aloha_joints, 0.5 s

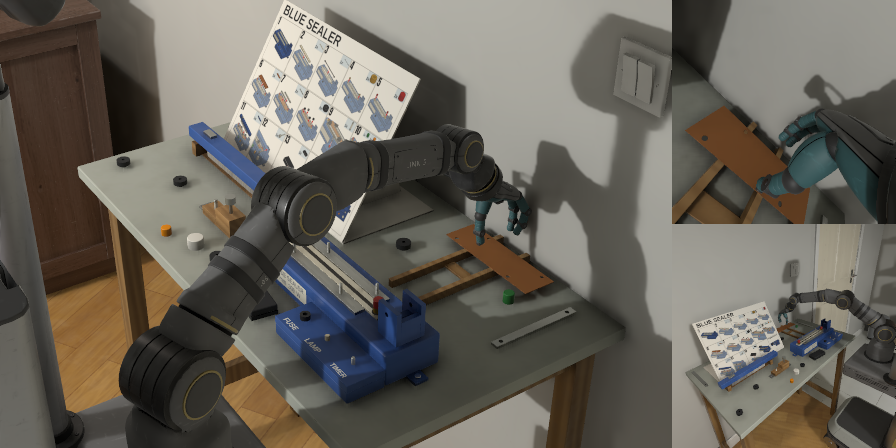R joints -17 50 -10 53 0 41 14, 684 126 61, 0 0 -100, 100 -1 0, 53, tips 13 6 105, 18 71 106, 3 72 105. Torso joints 418. Base. Camera -329 -973 1018, 46 71 -54, 84 -54 0
[-0.302, 0.868, -0.180, 0.928, -0.003, 0.722, 0.239, 0.66, 0.013, 0.006, 0.105, 0.018, 0.071, 0.106, 0.003, 0.072, 0.105, 0.418, 0.000, 0.000, 0.000]

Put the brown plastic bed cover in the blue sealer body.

[-0.305, 0.890, -0.181, 0.918, -0.004, 0.710, 0.246, 0.60, 0.013, 0.009, 0.105, 0.018, 0.070, 0.105, 0.003, 0.070, 0.105, 0.418, 0.000, 0.000, 0.000]
